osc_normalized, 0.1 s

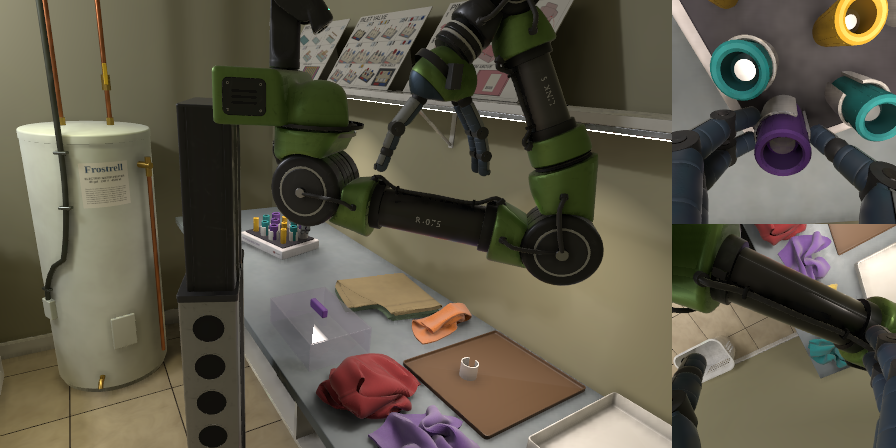R 233 -341 1480, 0 0 -100, 100 0 0, 126, tips 0 -75 146, 12 74 147, -12 74 147. L 156 908 945, 0 0 -100, -17 99 0, 39, tips 0 28 145, 12 -28 147, -12 -28 147. Base. Camera 1 -940 1590, 15 94 -32, 99 -14 5

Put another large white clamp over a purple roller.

[0.000, 0.000, 0.000, 0.000, 0.000, 0.000, -1.00, 0.000, 0.000, 0.000, 0.000, 0.000, 0.000, 0.000, 0.000, 0.000, 0.007, -0.005, 0.093, 0.000, 0.000, 0.000, 0.37, 0.000, 0.000, 0.000, 0.000, -0.006, -0.003, 0.000, -0.007, -0.003, 0.000, 0.000, 0.000]
